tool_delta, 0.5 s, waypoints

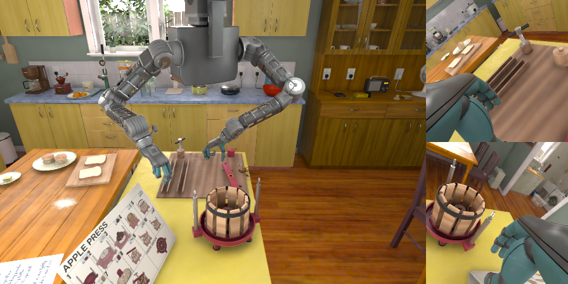R -200 570 860, 1 100 0, 75 -1 -66, 36, tips 15 21 124, 24 72 126, 6 73 125, -10 40 66. L 10 680 1210, 1 100 -1, 95 -1 -32, 64, tips 15 -7 124, 23 -87 126, 6 -86 125, -10 -40 66. Base. Camera 1692, 0 44 90, 100 0 0

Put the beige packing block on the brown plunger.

R500500500500500500501t500500500i500499500m500500500r500500500 L674399544500501519499t500500500i500500500m500500500r500500499 B500500500
